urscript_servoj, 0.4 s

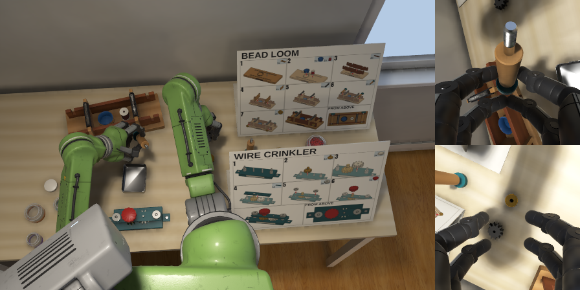R joints 2 -13 82 37 49 -146 -52, 489 -253 135, -11 -16 -98, -28 95 -12, 39, tips 18 -27 147, 18 28 147, -18 28 147, -18 -28 146. L joints -22 -18 59 75 50 -100 22, 523 -65 158, 36 -49 -80, -71 41 -57, 16, tips 18 16 146, 18 -16 146, -18 -6 142, -18 6 143. Torso joints 736. Base. Camera -61 -158 1469, 36 -9 -93, -25 -97 0
servoj([0.0363, -0.2287, 1.4399, 0.6420, 0.8501, -2.5518, -0.9119]) # right
rq_move(175) # right
set_thumb([0.018, -0.027, 0.147]) # right
set_index([0.018, 0.028, 0.147]) # right
set_middle([-0.018, 0.028, 0.147]) # right
set_ring([-0.018, -0.028, 0.146]) # right
servoj([-0.3772, -0.3062, 1.0260, 1.3010, 0.8685, -1.7475, 0.3768]) # left
rq_move(222) # left
set_thumb([0.018, 0.016, 0.146]) # left
set_index([0.018, -0.016, 0.146]) # left
set_middle([-0.018, -0.006, 0.142]) # left
set_ring([-0.018, 0.006, 0.143]) # left
set_torso([0.736])
set_base([0.000, 0.000, 0.0000])

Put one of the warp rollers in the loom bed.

servoj([-0.1239, -0.1582, 1.3601, 0.5433, 0.6690, -2.5882, -1.2013]) # right
rq_move(176) # right
set_thumb([0.018, -0.028, 0.147]) # right
servoj([-0.1687, -0.2900, 0.9100, 1.4033, 0.8328, -1.6230, -0.2119]) # left
rq_move(252) # left
set_thumb([0.018, 0.002, 0.140]) # left
set_index([0.018, 0.003, 0.138]) # left
set_middle([-0.018, 0.002, 0.139]) # left
set_ring([-0.018, -0.001, 0.139]) # left
set_base([0.000, 0.000, 0.0001])
